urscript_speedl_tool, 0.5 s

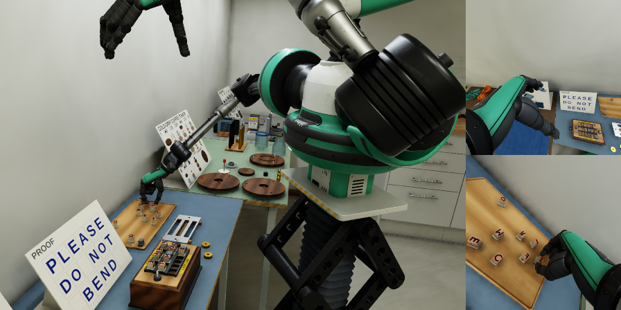R -269 580 1182, 0 100 -1, -100 0 -1, 9, tips 15 30 124, 15 65 125, 6 43 74, -10 40 66, -21 39 60. L -134 16 583, -12 94 33, 94 0 34, 96, tips 15 12 123, 21 -106 124, 4 -106 125, -13 -107 122, -28 -104 102. Base. Camera 611, 2 31 95, 100 -6 0

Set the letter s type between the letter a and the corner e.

speedl(in_tool([0.000, 0.000, 0.004, 0.00, 0.00, 0.00]), a=5) # right
rq_move(254) # right
set_thumb([0.000, 0.011, -0.002]) # right
set_index([0.001, -0.012, -0.001]) # right
set_middle([0.000, 0.000, 0.000]) # right
set_ring([0.000, 0.000, 0.000]) # right
set_little([0.000, 0.000, 0.000]) # right
speedl(in_tool([0.000, 0.000, 0.000, 0.00, 0.00, 0.00]), a=5) # left
rq_move(0) # left
set_thumb([0.000, 0.000, 0.000]) # left
set_index([0.000, 0.000, 0.000]) # left
set_middle([0.000, 0.000, 0.000]) # left
set_ring([0.000, 0.000, 0.000]) # left
set_little([0.000, 0.000, 0.000]) # left
set_base([0.000, 0.000, 0.000])
